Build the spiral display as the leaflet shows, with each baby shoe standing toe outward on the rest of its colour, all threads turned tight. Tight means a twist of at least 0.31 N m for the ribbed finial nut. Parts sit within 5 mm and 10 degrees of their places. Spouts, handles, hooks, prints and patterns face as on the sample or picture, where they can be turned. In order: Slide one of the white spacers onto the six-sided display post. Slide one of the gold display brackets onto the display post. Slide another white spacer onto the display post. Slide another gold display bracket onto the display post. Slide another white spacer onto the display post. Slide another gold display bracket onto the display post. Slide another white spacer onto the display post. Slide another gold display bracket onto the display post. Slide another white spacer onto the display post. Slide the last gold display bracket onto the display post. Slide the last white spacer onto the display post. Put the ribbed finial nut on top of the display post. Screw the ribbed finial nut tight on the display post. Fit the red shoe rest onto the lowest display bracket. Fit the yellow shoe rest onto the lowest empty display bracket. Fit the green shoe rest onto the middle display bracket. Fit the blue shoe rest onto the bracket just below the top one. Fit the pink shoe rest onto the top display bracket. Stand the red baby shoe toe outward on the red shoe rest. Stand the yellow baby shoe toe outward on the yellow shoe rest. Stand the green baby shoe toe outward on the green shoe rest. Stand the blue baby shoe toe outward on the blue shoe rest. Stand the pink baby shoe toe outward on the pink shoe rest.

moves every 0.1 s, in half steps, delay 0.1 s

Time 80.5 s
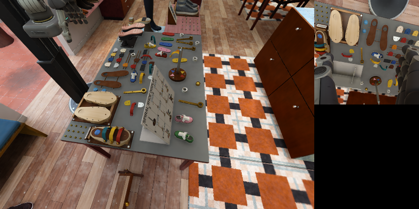C556 R392588438500600500500500600152t500408676i530590678m500590678r470590678e315487491

hold
Ri500503499r500503499
Ri500513494r500513494
Ri500520490r500520490
Ri500528483r500528483
Ri500522485r500522485
Ri500512491r500512491
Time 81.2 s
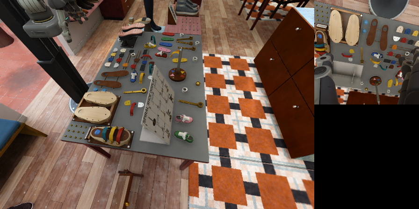C556 R392588438500600500500500600152t500407676i530620661m500590678r470620661e315487491

Ri500506495r500506495
hold
Rt500501500m500499500
R510500514t500509500i500502498m500491500r500502498
R529502537500500498500t500512500m500488500
R548504562t500511499m500489499
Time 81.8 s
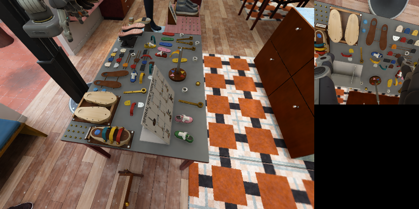C556 R394588441501600500500500600143t500415677i530623659m500582679r470623659e315487492

R563504586500500496500t500509499m500490499
R565504600500500494500t500508500m500489500
R561506606500500494500t500507500m500488500
R554508610500498494500t500507500m500488500
R548510611502498492500t500507500m500488500
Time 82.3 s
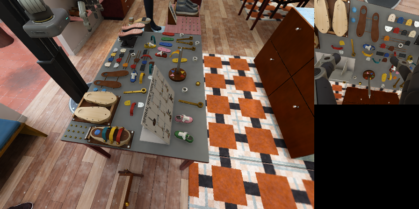C556 R413590472505600499500501600111t500428676i530622659m500563678r470622659e319487496

R540512613502500492500t500507500m500488500
R530514617500500492500t500508500m500488500
R524514619500500492500t500509500m500488500
R516516620502500492500t500509500m500488500
R508518618502498490500t500510500m500488500
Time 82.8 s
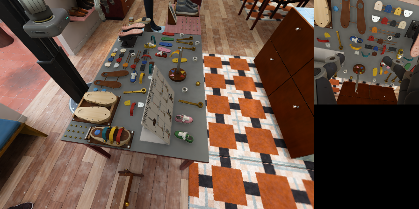C556 R420594505512599499500501600082t500439676i530622659m500545678r470622659e321487502

R502522618502498490500t500510500m500495500
R494524618502500492500t500510500m500495500
R488528616502500492500t500509500
R482530615502498490500t500511500
R474532613502498490500t500511500e504500514
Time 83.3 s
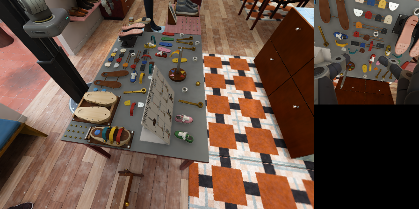C556 R418601534520598499500501600064t500451676i530622659m500539678r470622659e321486508

R468534613502498490500t500507499i500501499m500487498r500501499e510502512
R466538609502500490500t500503499i500502498m500499500r500502498
R459542605502500490500t500507499i500502498m500493499r500502498
R455546603502498490500t500502500i500504496m500506501r500504496
R453550600502498490500
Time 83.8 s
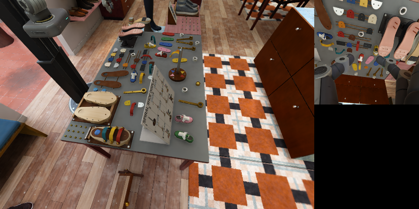C556 R407612565529596500499501600049t500460676i530621660m500533677r470621660e327488513

R451552594502500490500
R451554588502500490500i500505496r500505496e545518537
R449558582502500492500
R450562578502500492500i500503497r500503497
R448568576502498490500
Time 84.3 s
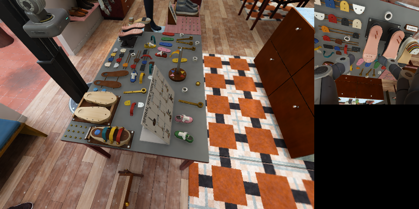C556 R393630591538593500499501600054t500460676i530625656m500537678r470625656e340493526

R448574572502498490500
R450584568502500492500
R456592561502500492500
R464600555502500492500e543572597
R472606547502498492500e539582597
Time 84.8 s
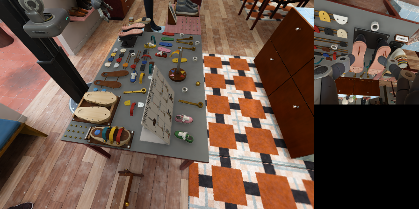C556 R380656609545589500498500600054t500460676i530625656m500538678r470625656e352509552

R483612537502498492500e533588591
R495616526502500494500e531596583
R509618518500500496500e532600569
R520610511500500496500
R524590503
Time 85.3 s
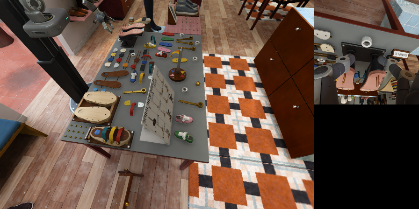C556 R381687615549587500498501600054t500460676i530625656m500538678r470625656e360536574

R522560497502500498500
R514528496
hold
R502498500
hold
R506504500
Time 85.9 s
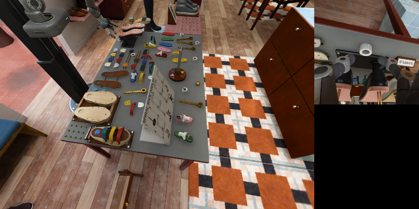C556 R383693615550587501498500600054t500460676i530625656m500538678r470625656e363543576

R522516497
R538526497
R544532497502500500500
R538532499
R520536497
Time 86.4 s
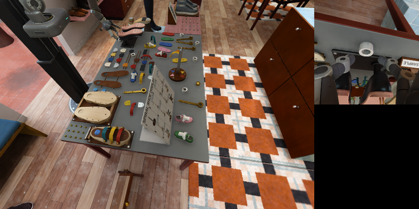C556 R392700615550587501498500600054t500460676i530625656m500538678r470625656e367549576

R504534500
R498520500
hold
hold
hold
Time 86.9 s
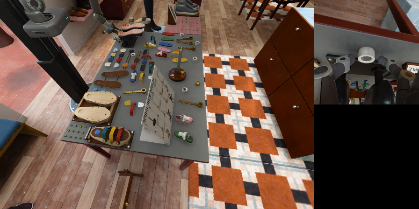C556 R393705614550587501498500600054t500460676i530625656m500538678r470625656e368553577

R500502500
R498506502500500502500
R498508500
R500508500
R500508500
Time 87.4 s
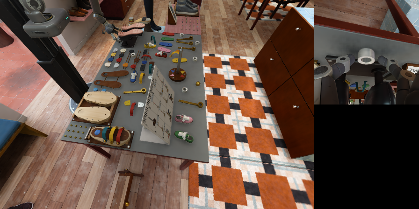C556 R393706614549587501498500600054t500460676i530625656m500538678r470625656e368555577

R500508500
R500510500
R500510500
R500500500
hold
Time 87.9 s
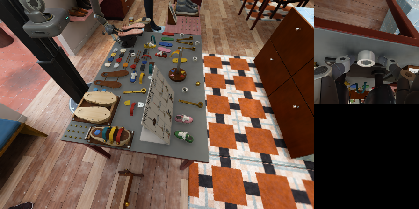C556 R393707615549587501498500600054t500460676i530625656m500538678r470625656e368556578

hold
hold
hold
hold
R500500498t500506500m500494500
Rt500512500m500488500
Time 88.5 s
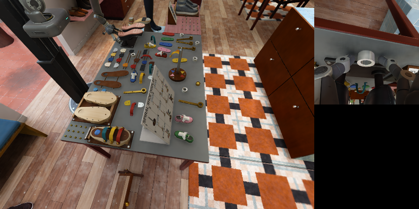C556 R393707615549587501498500600054t500460676i530625656m500537678r470625656e368556577

R500500500498500500500m500488500
Rt500510500m500495500
R500500500t500501500i500499501m500496499r500499501
Rt500506498i500495504m500488496r500495504
R500496498t500510496i500493506m500479493r500493506
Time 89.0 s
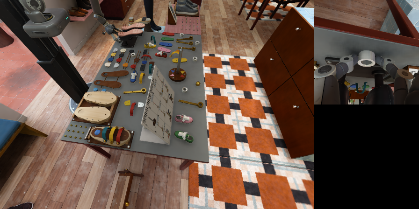C556 R393707615549587501498501600038t500468676i530624657m500529678r470624657e368556578

R494472498t500513496i500493506m500478493r500493506
R488442496t500514496i500492506m500478493r500492506
R486410492t500510498i500492506m500485496r500492506
R486390486t500508498i500492506m500487497r500492506
R493382476500500500500t500510498i500492505m500485496r500492505
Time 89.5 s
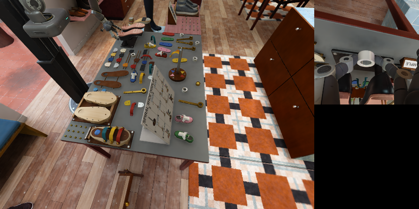C556 R390692613549587501497500600036t500468676i530613666m500528678r470613666e364539572

R501382468t500511497i500492505m500483495r500492505
R511386458500502500500t500513496i500492505m500480493r500492505
R518392447498506502500t500514496i500492505m500478493r500492505
R526400435498512504500i500493504r500493504
R532406427498516506500
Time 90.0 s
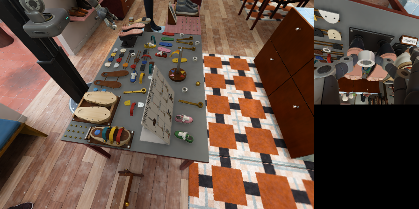C556 R393658600548588500501500600036t500468676i530600674m500528678r470600674e355511552

R535416419498520508500
R535426413500524508500
R537434405500528508500
R535442399500528510500i500498500m500479493r500498500
R535450395502528512500
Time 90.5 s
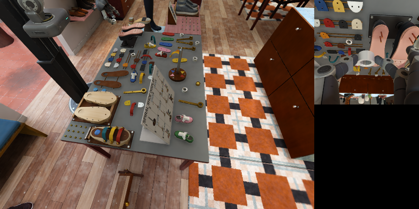C556 R401640578542591491521500598036t500468676i530598675m500528678r470598675e344496530

R533456393502530510500i500498501r500498501
R528464389502530510500
R524468387502528510500e474484447
R522474385502528510500
R518478383504528510500t500512497i500498500m500481494r500498500
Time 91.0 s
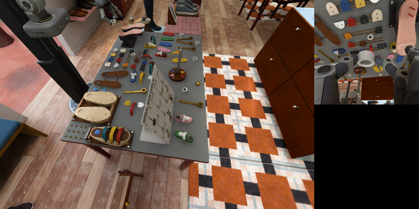C556 R409628544528595484549500587036t500468676i530596676m500528678r470596676e336490515

R514482383504526508500t500511497m500483495
R508484382504526506500t500507498i500498500m500489497r500498500
R504488380504524506500t500508498m500487496
R498492380504522508500t500506498m500490497
R492496380504522506500t500507498i500501500m500489497r500501500
